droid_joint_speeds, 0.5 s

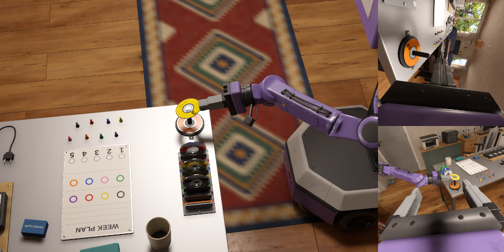R joints 130 58 38 121 34 -25 70, 479 -71 298, 29 92 -26, 95 -29 4, 94. L joints 27 48 124 105 -42 51 158, 614 211 102, 97 -5 -23, 23 -10 97, 1. Torso joints 771. Camera 693 1364 1602, -2 -58 -81, -100 9 -4

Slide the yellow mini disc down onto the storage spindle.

[0.00, 0.00, 0.00, 0.00, 0.00, 0.00, 0.00, 0.00, -0.05, -0.07, 0.00, -0.09, -0.14, -0.01, 0.16, 1.00, 0.000]
